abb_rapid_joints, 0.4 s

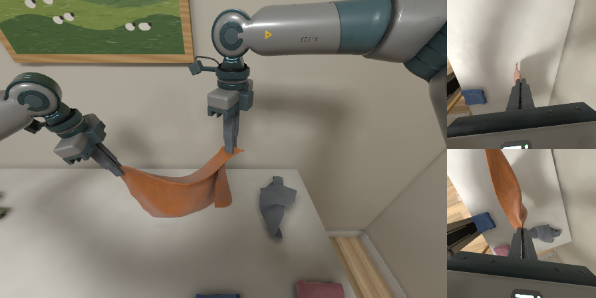R joints 118 19 -96 103 -64 87 22, 519 -18 1221, 0 -1 -100, 87 -50 0, 5. L joints 77 64 -57 122 96 -96 -25, 518 318 1132, 14 -20 -97, 98 16 11, 3. Torso joints 775. Base. Head 0 38. Camera 142 2 1512, 79 0 -62, 0 -100 0
T_ROB_R: MoveAbsJ [118.4,19.0,-96.5,103.2,-63.6,87.3,21.8], vmax, fine, tool0;
T_ROB_R: g_MoveTo 4.6;
T_ROB_L: MoveAbsJ [77.4,64.5,-57.4,121.8,95.9,-96.4,-24.6], vmax, fine, tool0;
T_ROB_L: g_MoveTo 2.7;
Set_torso [774.7];
Set_base [0.0,0.0,0.0];
Set_head [0.0,38.0];

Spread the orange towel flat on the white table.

T_ROB_R: MoveAbsJ [114.5,20.0,-95.5,108.1,-67.5,85.8,7.3], vmax, fine, tool0;
T_ROB_R: g_MoveTo 0.0;
T_ROB_L: MoveAbsJ [83.8,60.5,-60.7,119.8,99.0,-106.6,-27.1], vmax, fine, tool0;
T_ROB_L: g_MoveTo 0.0;
Set_torso [777.2];
Set_base [0.1,0.0,0.0];
